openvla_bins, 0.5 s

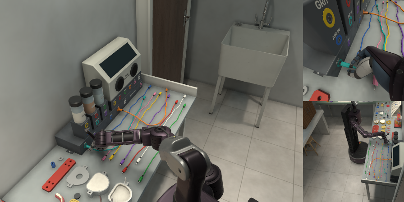R -301 238 1273, -66 58 47, 41 -25 88, 10, tips 12 23 104, 13 56 105, 5 36 62, -8 33 55, -18 33 50. Base. Camera 1012, 0 -79 -62

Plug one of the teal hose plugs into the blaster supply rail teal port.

129 128 130 128 128 128 6 128 134 128 128 125 128 128 128 128 128 128 128 128 128 128 128 128 128
